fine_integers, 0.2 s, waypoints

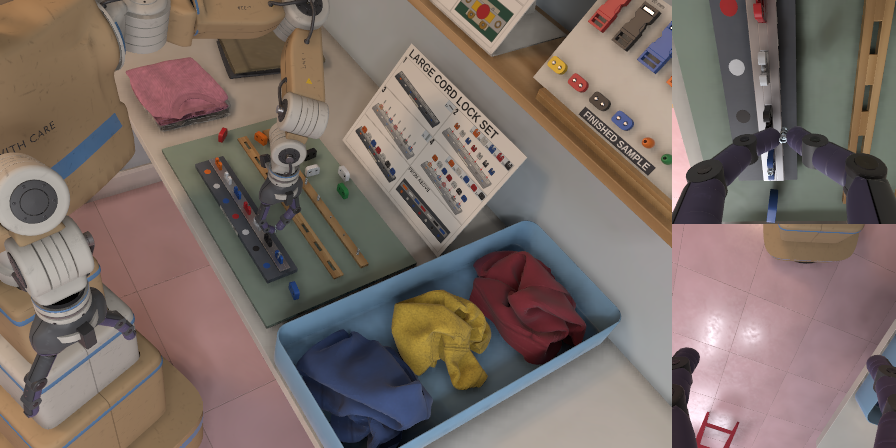R 388 -130 350, 0 0 -100, 0 100 0, 126, tips 0 -74 146, 0 74 147. L 260 405 78, 0 -2 -100, 33 94 -2, 3, tips 0 10 146, 0 -10 146. Base. Camera 812 -316 1153, -33 57 -75, 77 63 14
38801,-12980,34985,-2,-31396,35,12610,0,-7440,14611,0,7365,14673,25971,40539,7770,-5286,-30948,290,335,0,988,14587,0,-1006,14643,0,0,0

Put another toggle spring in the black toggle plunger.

38828,-13009,34968,-4,-31404,18,12610,0,-7436,14613,0,7361,14675,25682,39444,7510,-5300,-31020,840,11,0,835,14522,0,-838,14540,20,-3,-2
